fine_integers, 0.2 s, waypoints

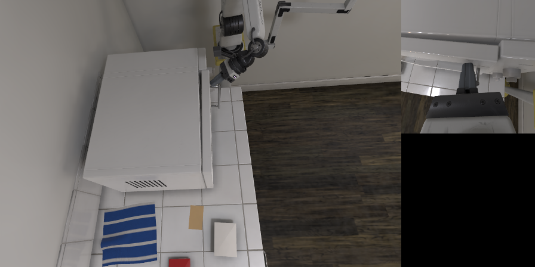R 451 -100 279, 17 -77 -62, -98 -21 0, 0. Camera 932 -120 898, -41 -5 -91, 3 100 -7
45063,-10005,27909,18821,-15227,9129,0

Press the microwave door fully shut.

44990,-11389,27905,18773,-15201,9125,1
